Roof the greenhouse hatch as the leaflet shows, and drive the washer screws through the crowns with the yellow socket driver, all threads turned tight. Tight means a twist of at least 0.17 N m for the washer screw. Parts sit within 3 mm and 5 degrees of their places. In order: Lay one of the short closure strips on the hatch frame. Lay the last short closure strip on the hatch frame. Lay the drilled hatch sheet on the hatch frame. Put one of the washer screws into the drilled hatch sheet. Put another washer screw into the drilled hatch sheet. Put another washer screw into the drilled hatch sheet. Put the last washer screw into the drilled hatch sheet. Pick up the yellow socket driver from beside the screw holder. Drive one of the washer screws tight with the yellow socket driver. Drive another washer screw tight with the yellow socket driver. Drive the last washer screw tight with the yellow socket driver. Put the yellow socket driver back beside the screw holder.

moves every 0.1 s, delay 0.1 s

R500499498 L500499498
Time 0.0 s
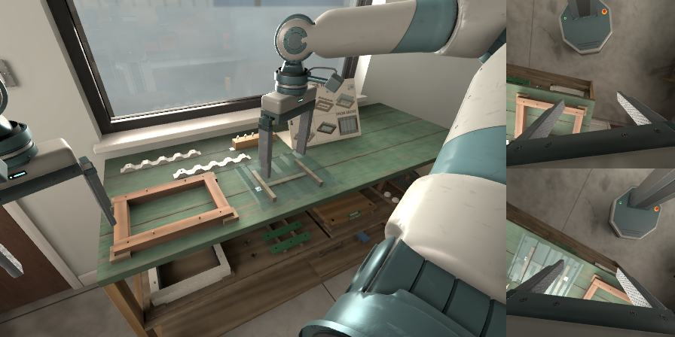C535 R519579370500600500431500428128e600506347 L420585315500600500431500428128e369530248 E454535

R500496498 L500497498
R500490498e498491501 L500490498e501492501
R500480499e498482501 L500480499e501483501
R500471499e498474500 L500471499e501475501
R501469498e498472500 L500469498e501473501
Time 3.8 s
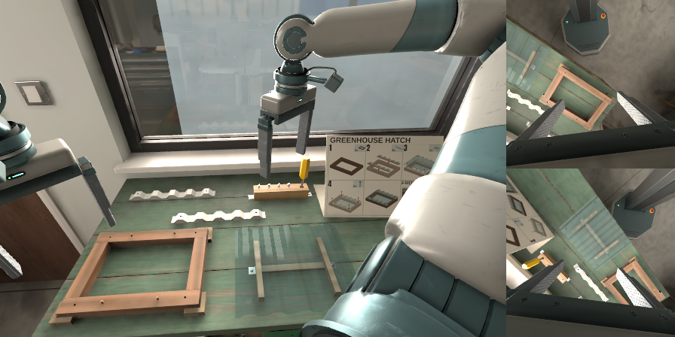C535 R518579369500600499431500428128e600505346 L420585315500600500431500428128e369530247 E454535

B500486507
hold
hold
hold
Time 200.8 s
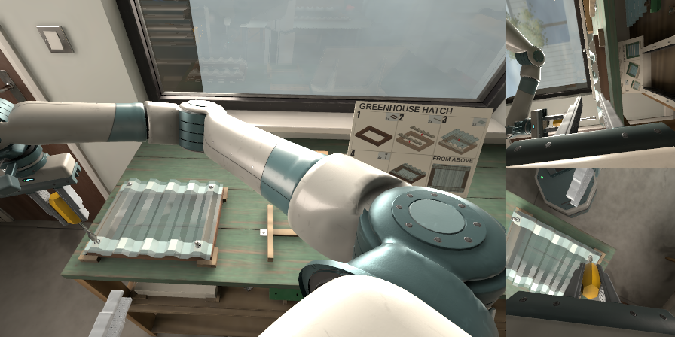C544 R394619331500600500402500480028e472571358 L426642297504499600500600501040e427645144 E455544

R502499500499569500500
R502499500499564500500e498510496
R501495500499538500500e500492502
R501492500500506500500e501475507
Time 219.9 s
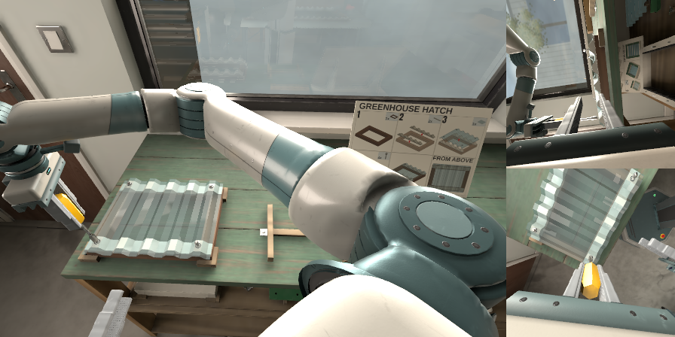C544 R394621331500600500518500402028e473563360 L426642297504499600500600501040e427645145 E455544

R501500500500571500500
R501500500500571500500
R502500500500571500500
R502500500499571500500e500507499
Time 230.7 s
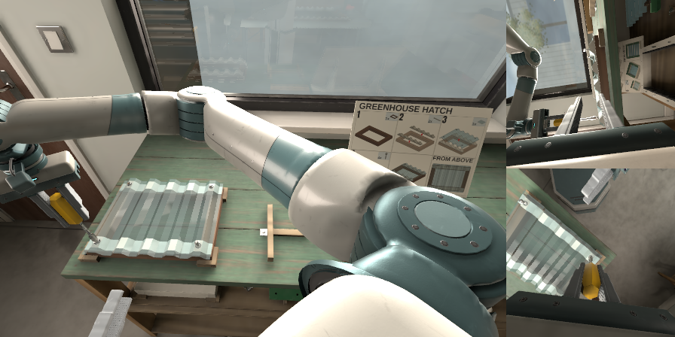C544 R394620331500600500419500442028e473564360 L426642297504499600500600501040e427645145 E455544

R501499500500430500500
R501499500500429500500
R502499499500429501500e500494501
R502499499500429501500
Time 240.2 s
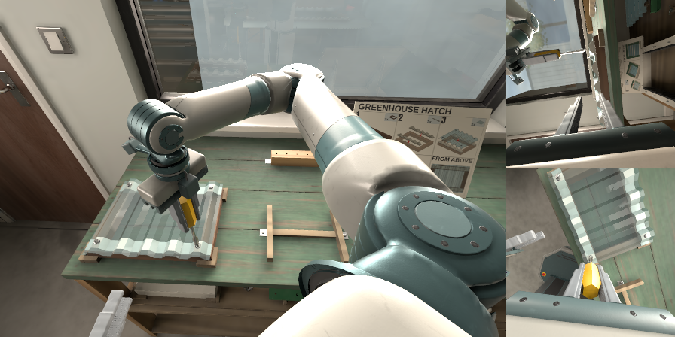C544 R462619328500600500557500582028e526561383 L426643297504499600500600501040e426645145 E455544

R500504499499569500500e501502500
R500504499499570501500e502500500
R500504499500571501500
R500504499500571501500
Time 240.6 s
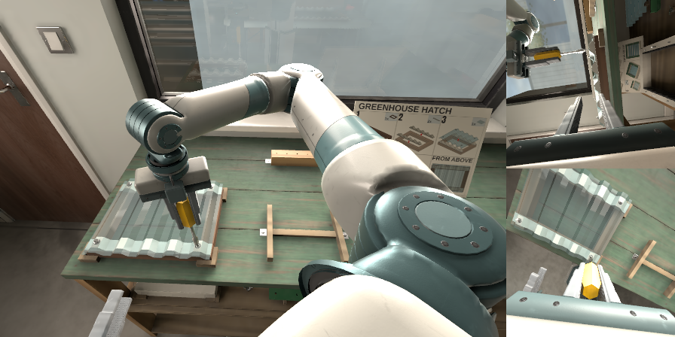C544 R462618328500600500598500520028e526561383 L426642297504499600500600500040e427645145 E455544

R500504499500571500500
R500504500499570501500
R500504500499570501500
R500504500499570501500
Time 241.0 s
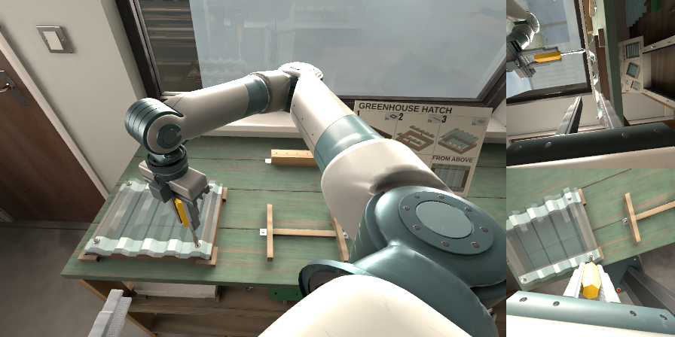C544 R462618328500600500581500441028e526561383 L426642297504499600500600501040e427645145 E455544

R500504499500571500500
R500504499500571500500
R500504499500570500500
R501504500499570501500
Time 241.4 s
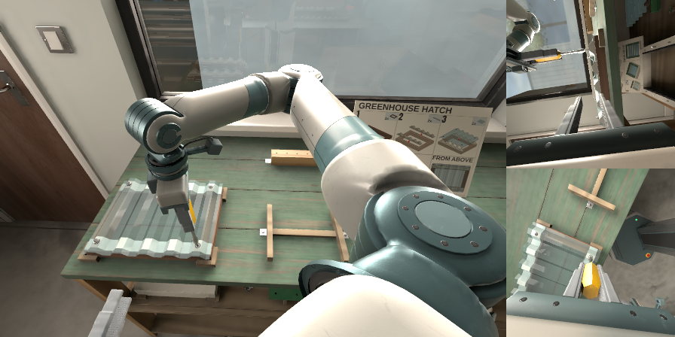C544 R462618328500600500522500402028e525561383 L426642297504499600500600501040e427645145 E455544

R501504500499570501500e503502499
R501504500500571501500e503502500
R501504499500571501500e502501500
R501504499500571501500
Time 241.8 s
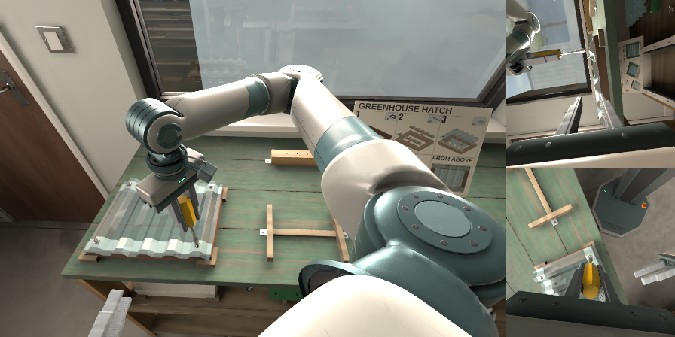C544 R462618328500600500435500424028e526562383 L426642297504499600500600501040e427645145 E455544

R501504500500570501500
R501500500499570501500
R501500500499565501500
R500496499500539500500
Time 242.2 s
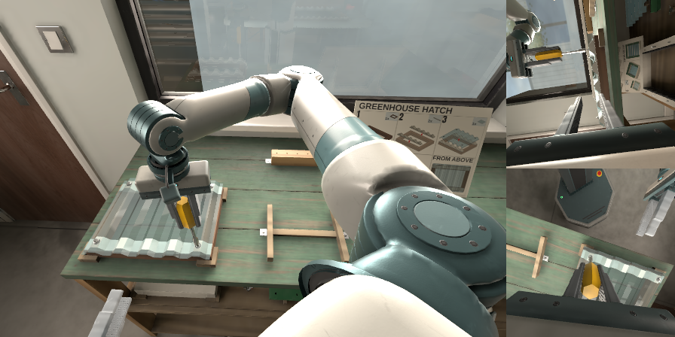C544 R462619328500600500401500486028e527562382 L426642297504500600500600500040e427645145 E455544

R500492499500507500500
R499492499500473500500
R500494499500451501500
R501497499500439501500
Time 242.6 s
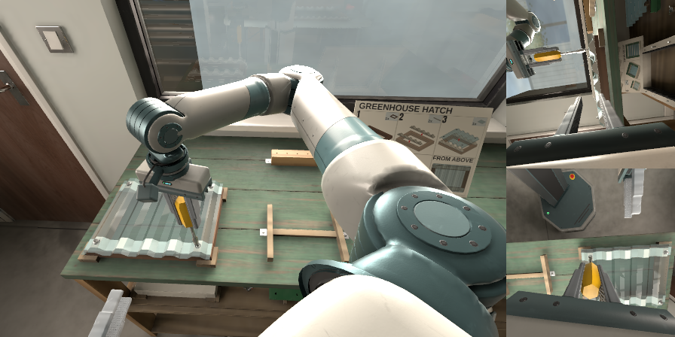C544 R462618328500600500402500519028e526562382 L426642297504500600500600500040e427645144 E455544

R501499499501435500500e500497501
R500499499501434500500
R500499499501434500500
R500499499501434500500
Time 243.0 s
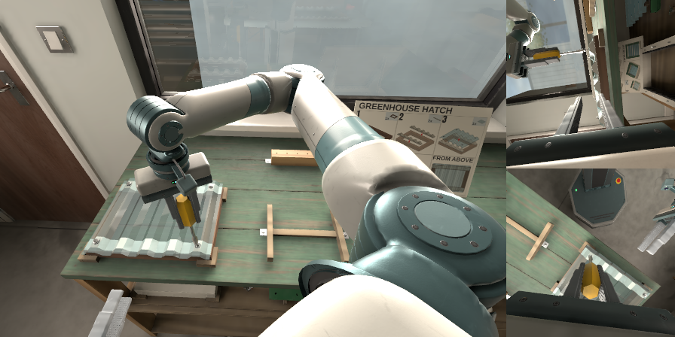C544 R462617328499600500414499448028e526561382 L426642297504500600500600500040e427645144 E455544

R501499499501435500500
R501499499501434500500
R501499499500434500500
R500499499500434500500
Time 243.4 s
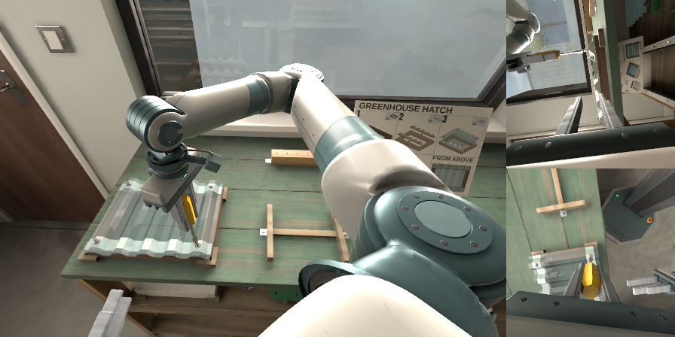C544 R462617328499600500475500403028e526561382 L426642297504500600500600500040e427645145 E455544

R500499499501434500500
R501499499501434500500
R501499499501434500500e499497500
R501499499501434500500
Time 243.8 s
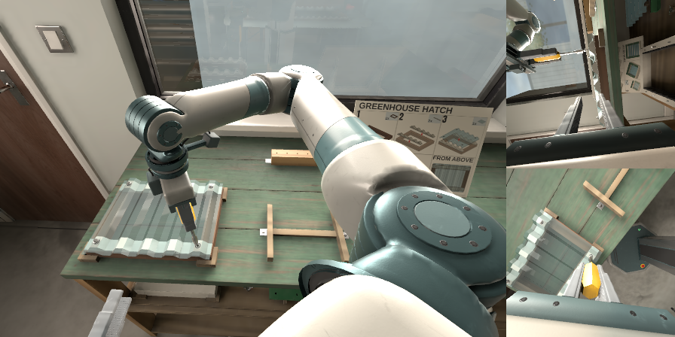C544 R462617328500600500551500414028e526562382 L426642297504500600500600500040e427645144 E455544

R501499499500434500500
R501499499500434500500
R501499499500434500500
R501499499500434501500
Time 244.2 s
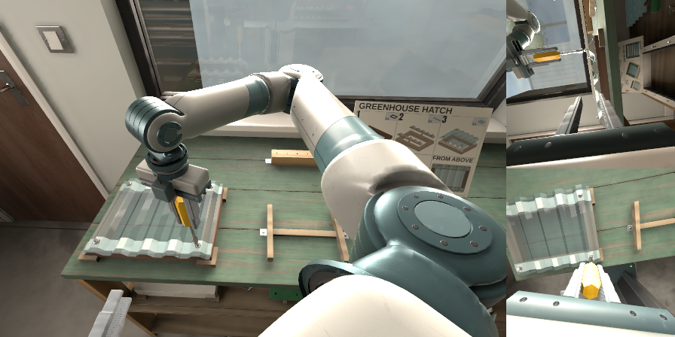C544 R462617328500600500597500475028e526562382 L426642297504499600500600501040e427645145 E455544

R501499499501434501500
R501499500501434501500
R501499500501438500500
R501503499500456500500
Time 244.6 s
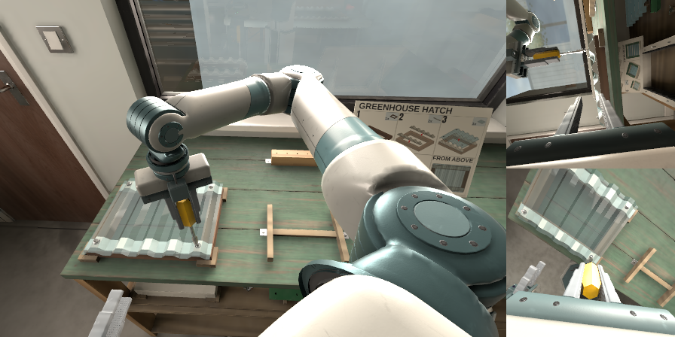C544 R462617328499600500587500550028e526562382 L426642297504500600500600500040e427645144 E455544

R501507499500477500500
hold
hold
R500501499500500500500
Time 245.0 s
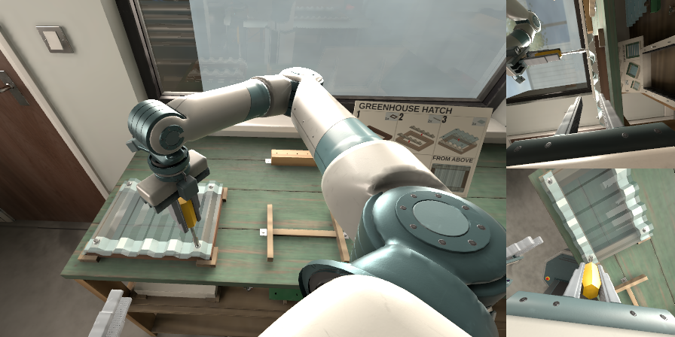C544 R463619328500600500561500579028e527564382 L426642297504499600500600500040e427645145 E455544

R500500499
hold
hold
R500500499500523500500
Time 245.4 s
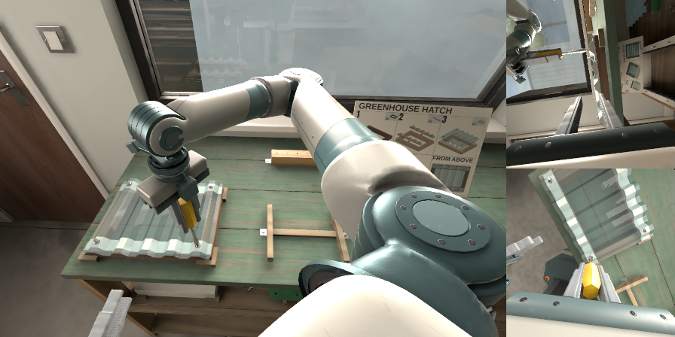C544 R462619328500600500561500579028e526564382 L426642297504499600500600500040e427645145 E455544

R500500499500546500500e501499501
R500500499500565500500
R500500499500570501500
R500500499500571501500
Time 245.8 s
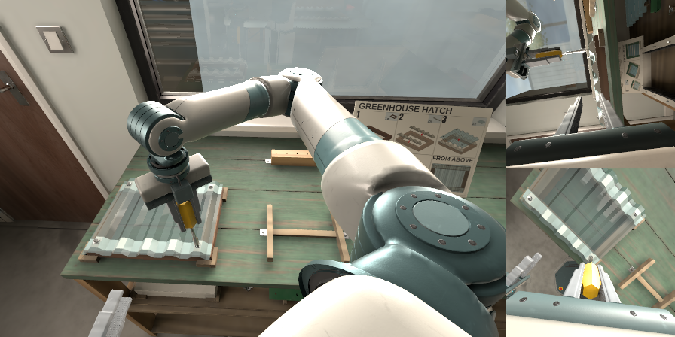C544 R462619328500600500588500548028e526563382 L426642297504499600500600501040e427645145 E455544

R500500499500571501500
R500500499499571500500
R500500499499571500500
R500500499499570500500
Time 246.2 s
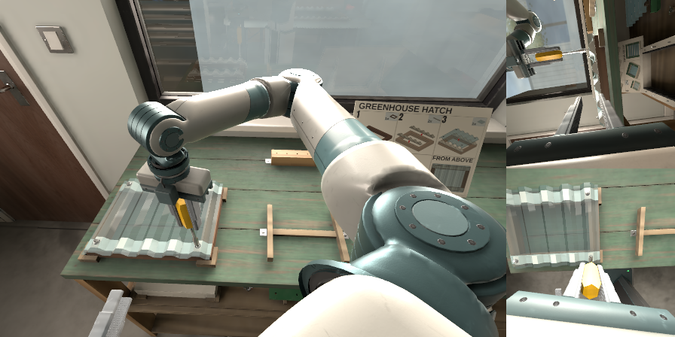C544 R462619328500600500594500467028e526564382 L426642297504500600500600500040e427645145 E455544

R500500499500570500500e501499501
R500500499500571500500
R500500499500571500500
R500500500500571500500
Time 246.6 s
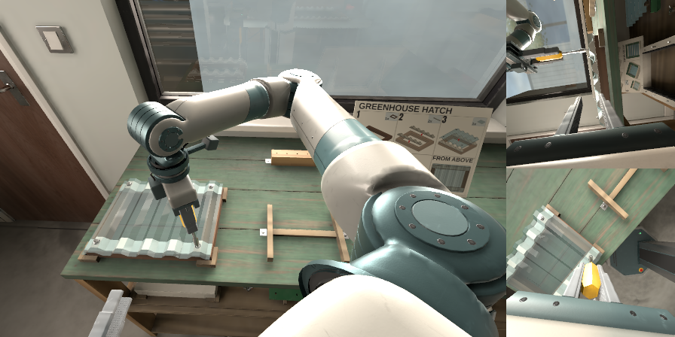C544 R462620328500600500539500408028e526564382 L426642297504499600500600500040e427645145 E455544

R500500500499571501500
R500500500499571501500
R500500500500571501500
R500500499500571500500
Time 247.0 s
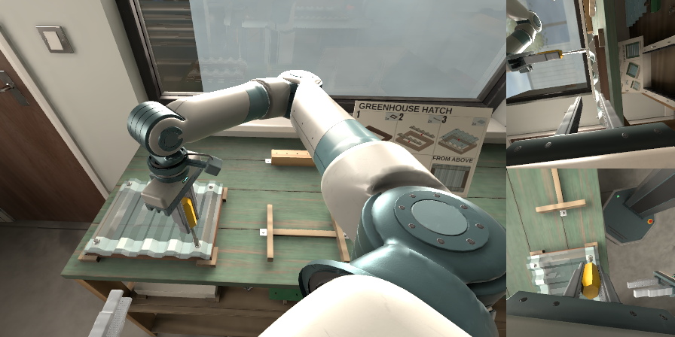C544 R462620328500600500457500410028e526565382 L426642297504500600500600500040e427645145 E455544

R500500499500571500500
R500500499500571501500
R501500499500566501500e502500500
R501496499500540501500
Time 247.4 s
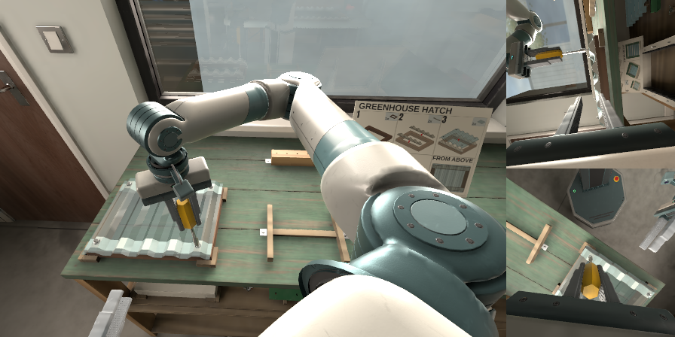C544 R462620328501600500404501471028e526566382 L426642297504500600500600500040e427645145 E455544

R500492500500507501500
R500492499500471501500
R500494499500447501500
R500497499500435500500
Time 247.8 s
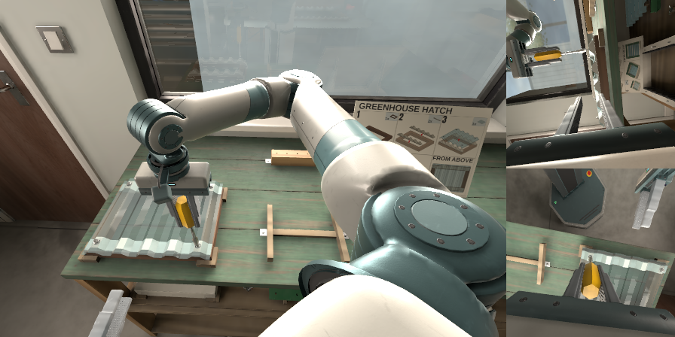C544 R462618328500600500400500494028e526564382 L426642297504500600500600500040e427645144 E455544

R500498499501431500500
R500499499501430500500
R501499499501429500500
R501499499501429500500
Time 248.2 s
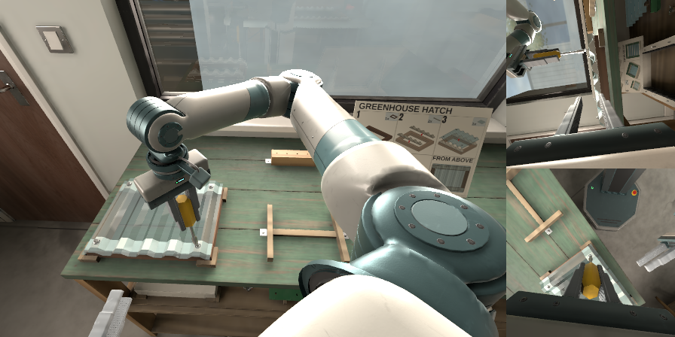C544 R462618328499600500434499425028e526564382 L426642297504500600500600500040e427645144 E455544

R501499499501429500500
R501499499501429500500e499497500
R501499499501429500500
R501499499501429500500
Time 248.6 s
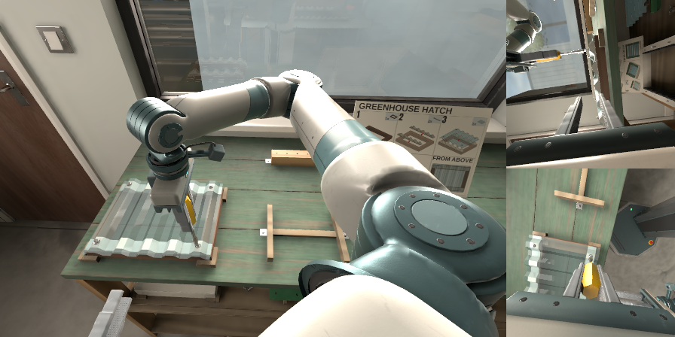C544 R462618328500600500511500401028e526564382 L426642297504500600500600500040e427645144 E455544

R501499498500429500500
R501499499500429500500
R501499499500429500500
R501499499501430500500
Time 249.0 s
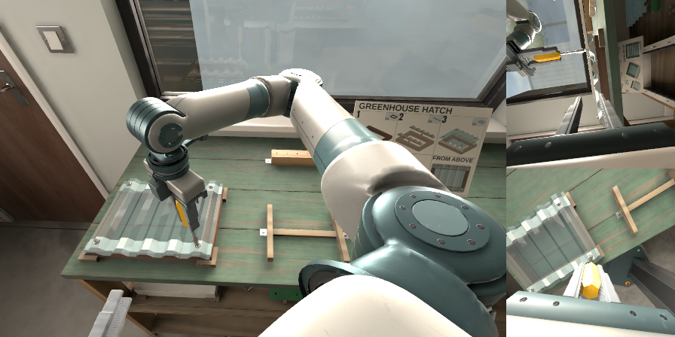C544 R462618328500600500582500442028e526564382 L426642297504500600500600500040e427645145 E455544

R501499499501430500500
R501499499501429500500
R501499499500429500500
R501499500500429500500e501498500
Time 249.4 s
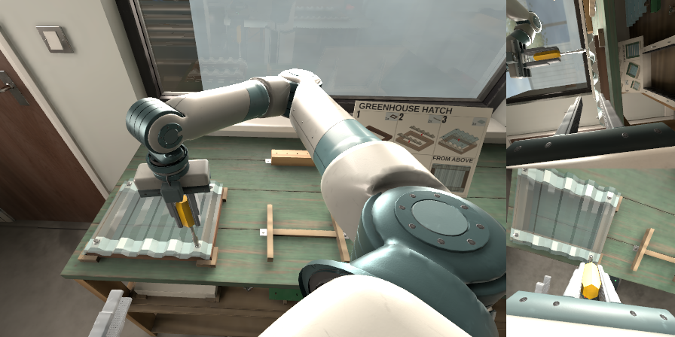C544 R462618328500600500598500521028e526564382 L426642297504500600500600500040e427645145 E455544

R501499500500433500500
R500503500500452501500
R500507499
hold
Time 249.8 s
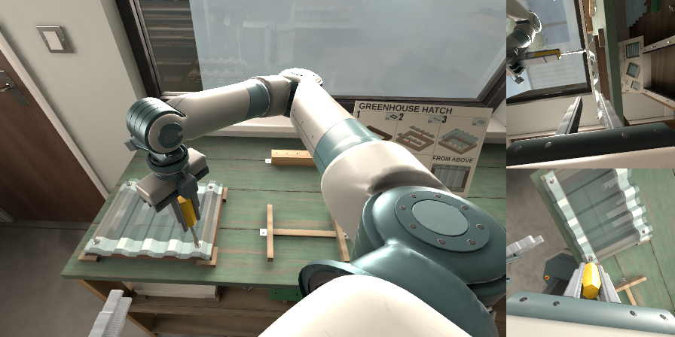C544 R462618328500600500555500583028e526564382 L426642297504499600500600500040e427645145 E455544

R500503499
hold
hold
R500500499500523500500
R500500499500546500500
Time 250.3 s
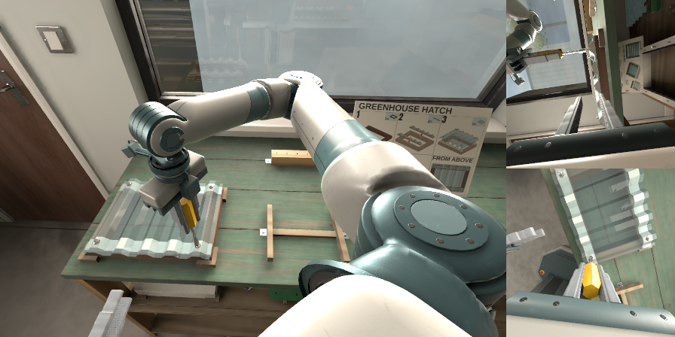C544 R462620328500600500549500587028e526565382 L426642297504499600500600500040e427645145 E455544

R500500499500564500500
R500500499500569501500
R500500499500571501500
R500500499500571501500e499500499
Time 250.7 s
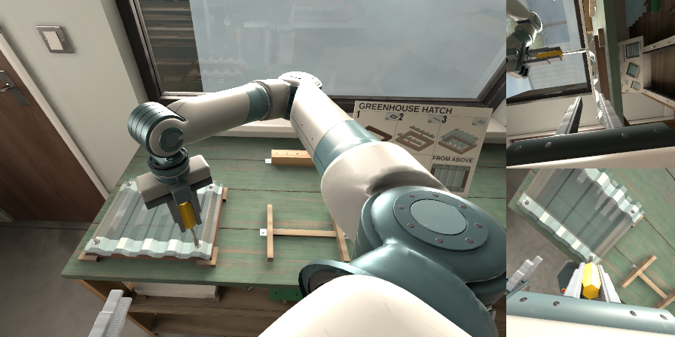C544 R462620328500600500586500552028e526566382 L426642297504500600500600500040e427645145 E455544

R500500499500571500500
R500500499499571500500
R500500499499571500500
R500500499500571501500
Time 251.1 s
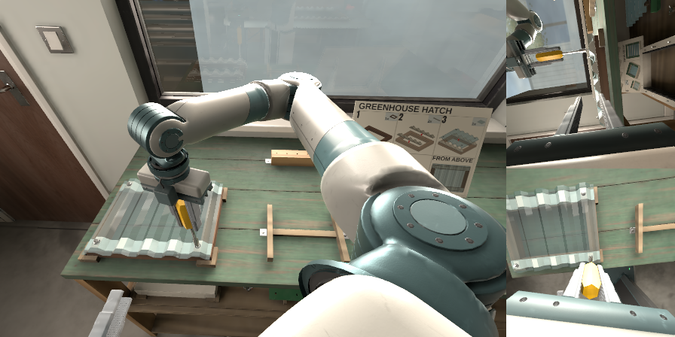C544 R462620328500600500592500461028e526566382 L426642297504499600500600500040e427645145 E455544

R500500499500571501500
R500500499500571500500
R500500500499571500500
R500500500499571500500
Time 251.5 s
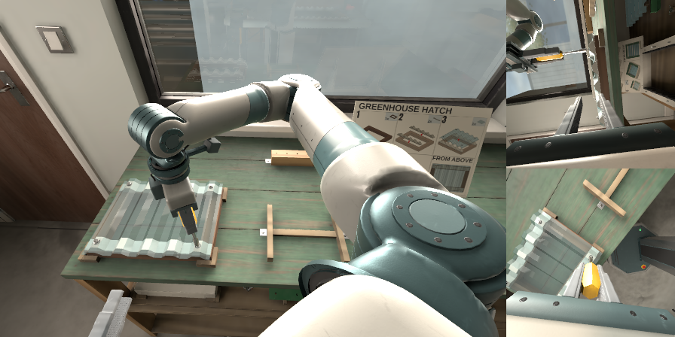C544 R462620328500600500532500405028e526567382 L426642297504499600500600500040e427645145 E455544

R500500500499571501500
R500500499500571501500e501500500
R500500499500571501500
R500500499500571500500
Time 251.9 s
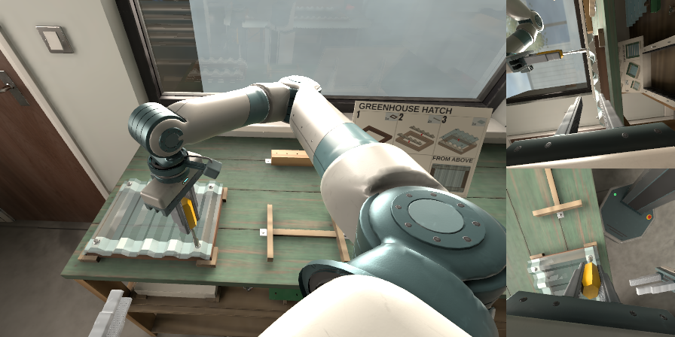C544 R462620328500600500451500413028e526568382 L426642297504499600500600500040e427645145 E455544

R500500500500571501500
R500500500500565501500
R500496499500539501500
R500492499500507501500
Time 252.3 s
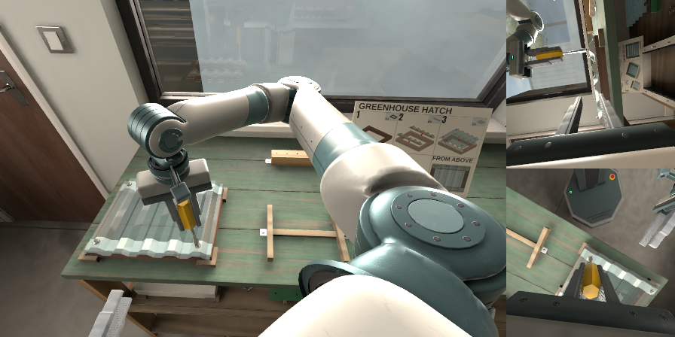C544 R462620328500600500403500477028e526568382 L426642297504499600500600500040e427645145 E455544

R500492499500472501500
R500494499500448501500
R501498499500435500500
R500498499501430500500
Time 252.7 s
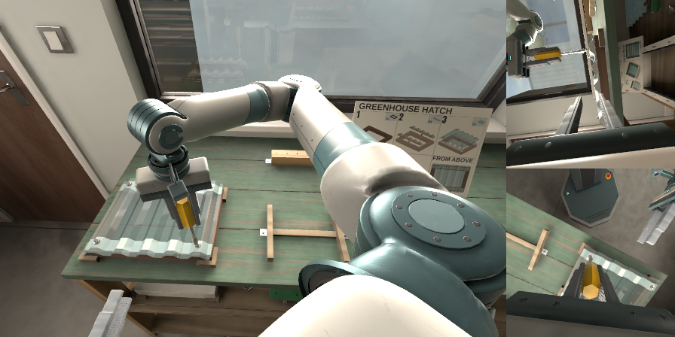C544 R462618328499600500407499463028e526567382 L426642297504499600500600500040e427645145 E455544

R500499499501429500500
R500499499501429500500
R501499499501429500500e499496500
R501499499501429500500
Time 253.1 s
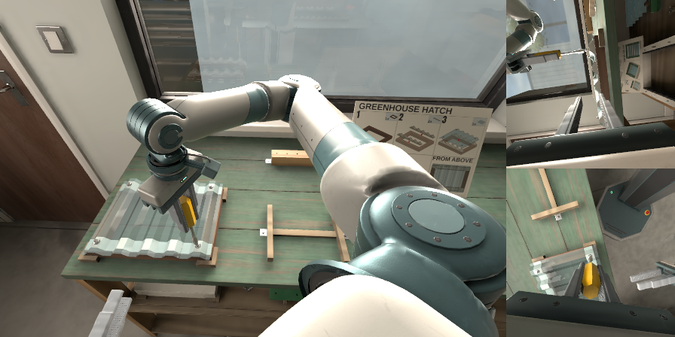C544 R462618328500600500464500407028e526567382 L426642297504500600500600500040e427645144 E455544

R501499499500429500500
R501499499500430500500
R501499499500430500500
R501499499501429500500
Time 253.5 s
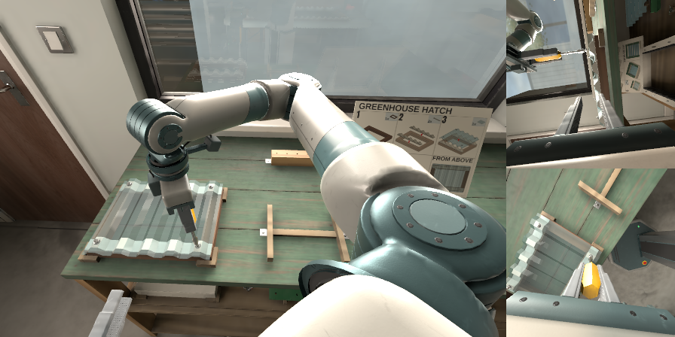C544 R462618328500600500545500411028e526566382 L426642297504499600500600500040e427645145 E455544

R501499499501429500500
R501499499501429500500
R501499499500429500500
R501499499500429500500
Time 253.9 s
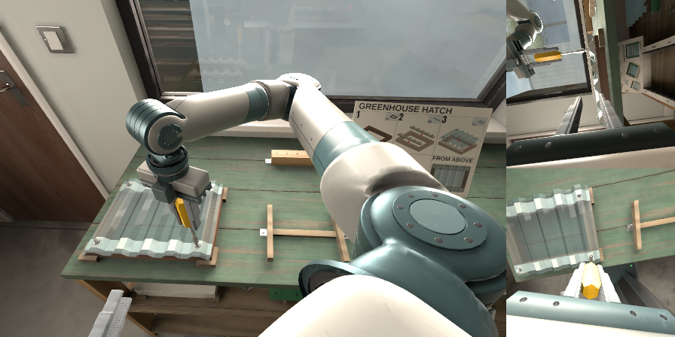C544 R462618328500600500597500474028e526566382 L426642297504500600500600500040e427645144 E455544

R501499499500429501500
R501499499500429501500
R501499500500429501500
R501499500500433500500
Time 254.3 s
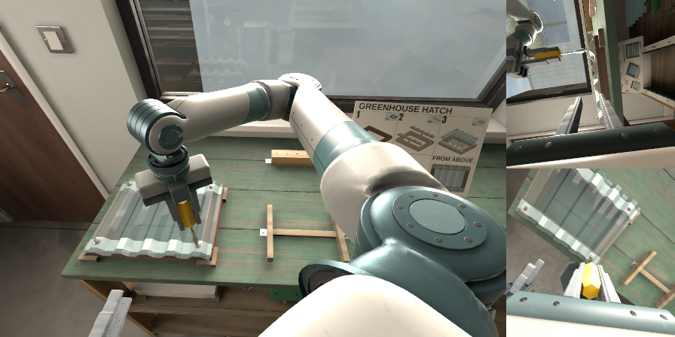C544 R462618328500600500584500554028e526566382 L426642297504500600500600500040e427645144 E455544

R500503500500453500500
R500506499500475500500
R501506499
hold
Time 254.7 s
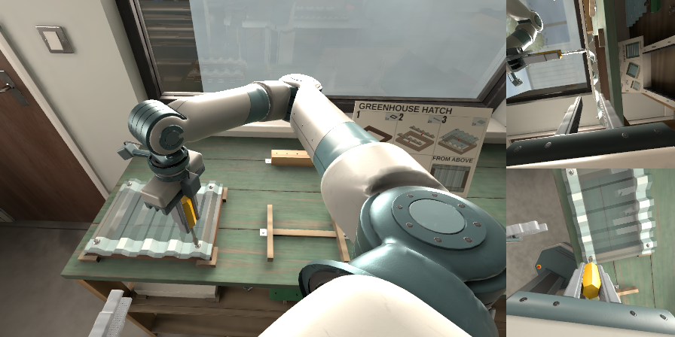C544 R462619328500600500537500593028e526567382 L426642297504500600500600500040e427645145 E455544

hold
R500500499
hold
hold
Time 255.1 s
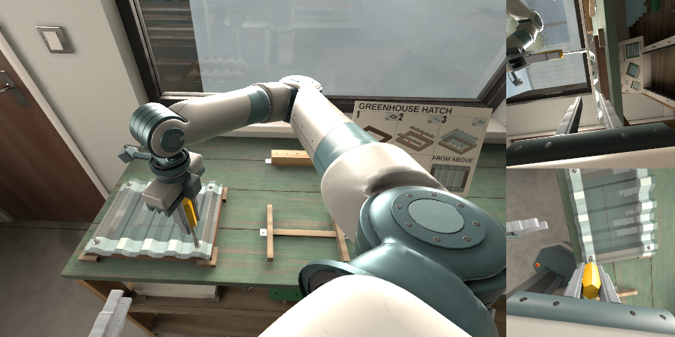C544 R462620328500600500536500593028e526568382 L426642297504499600500600500040e427645145 E455544

R500500499500523500500e501498501
R500500499500546501500
R500500499500565501500
R500500499500570501500
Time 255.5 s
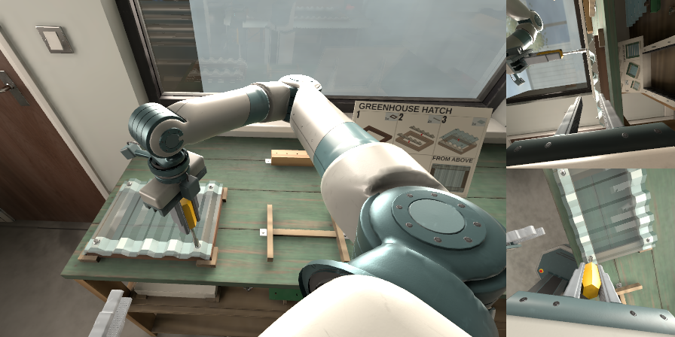C544 R462620328500600500555500584028e526567382 L426642297504500600500600500040e427645145 E455544

R500500499500571500500
R500500499500571500500
R500500499500571500500
R500500499500571500500
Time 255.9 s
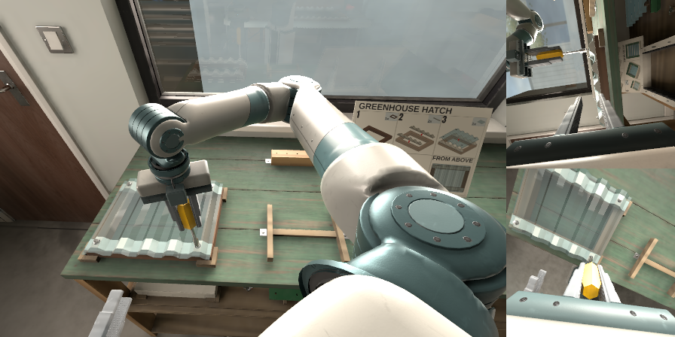C544 R462620328500600500599500516028e526568382 L426642297504500600500600500040e427645145 E455544

R500500499500571501500
R500500499500571501500
R500500499500571500500
R499500499499570500500
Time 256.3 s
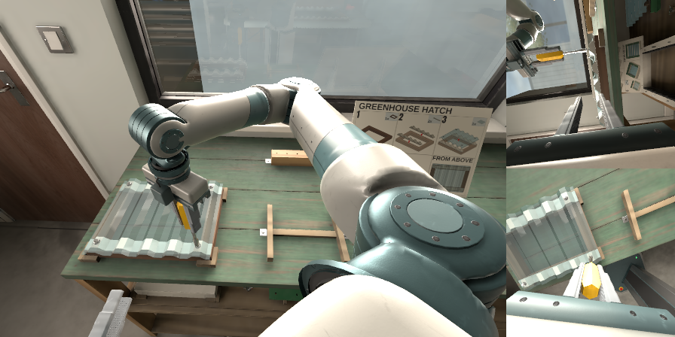C544 R462620328500600500578500437028e526569381 L426642297504499600500600500040e427645145 E455544

R499500500499570500500e501501500
R500500500499571501500
R500500499500571501500
R500500499500571501500
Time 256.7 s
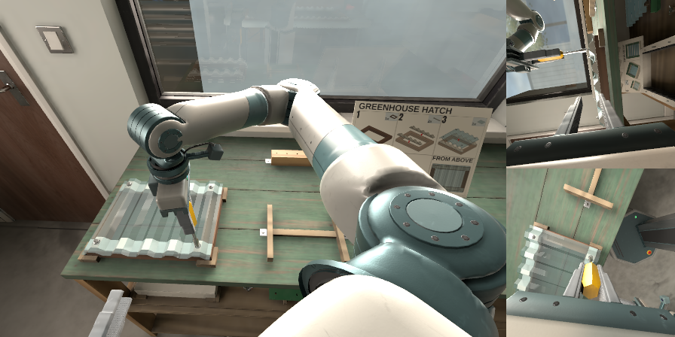C544 R462621328500600500506500400028e526569381 L426642297504499600500600500040e427645145 E455544

R500500499500571500500
R500500500499571501500
R500500500499571501500
R500500500500566501500e503499501
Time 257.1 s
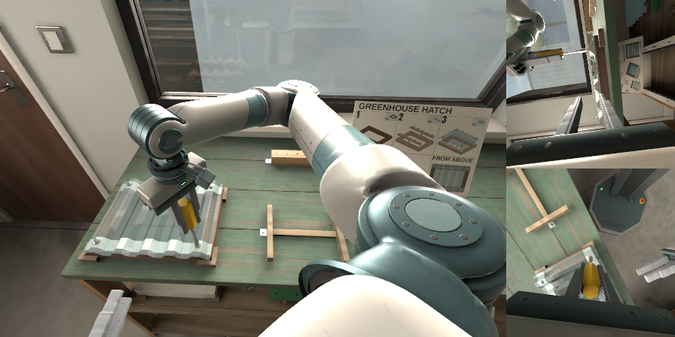C544 R462621328500600500430500429028e526570381 L426642297504500600500600500040e427645145 E455544

R500496499500540501500e501486502
R500492499500507501500e500479502
R500492499500471501500e501483502
R500493499500448501500
